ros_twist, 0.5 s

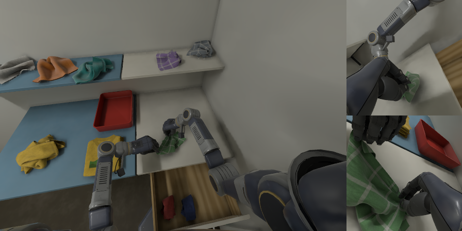R 513 -65 775, -2 -2 -100, 41 91 -2, 0, tips 13 45 122, 21 55 125, 3 56 125, -13 51 122, -28 53 110. L 397 23 838, 9 -49 -86, -15 85 -50, 0, tips 13 -46 121, 22 -49 125, 4 -46 125, -13 -47 122, -28 -49 109. Base. Head -10 52. Camera 111 -18 1490, 60 -10 -79, -17 -98 0

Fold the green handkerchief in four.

right_twist: {linear: {x: 0.002, y: -0.006, z: 0.032}, angular: {x: 0.01, y: -0.02, z: -0.06}}
right_gripper: {position: 0.000}
right_thumb: {thumb_x: 0.000, thumb_y: 0.000, thumb_z: 0.000}
right_index: {index_x: 0.000, index_y: 0.000, index_z: 0.000}
right_middle: {middle_x: 0.000, middle_y: 0.000, middle_z: 0.000}
right_ring: {ring_x: 0.000, ring_y: 0.000, ring_z: 0.000}
right_little: {little_x: 0.000, little_y: 0.000, little_z: 0.000}
left_twist: {linear: {x: 0.001, y: 0.000, z: 0.000}, angular: {x: 0.00, y: 0.00, z: 0.00}}
left_gripper: {position: 0.000}
left_thumb: {thumb_x: 0.000, thumb_y: 0.000, thumb_z: 0.000}
left_index: {index_x: 0.000, index_y: 0.000, index_z: 0.000}
left_middle: {middle_x: 0.000, middle_y: 0.000, middle_z: 0.000}
left_ring: {ring_x: 0.000, ring_y: 0.000, ring_z: 0.000}
left_little: {little_x: 0.000, little_y: 0.000, little_z: 0.000}
cmd_vel: {linear: {x: 0.000, y: 0.000}, angular: {z: 0.000}}
head: {pan: 0.00, tilt: 0.00}
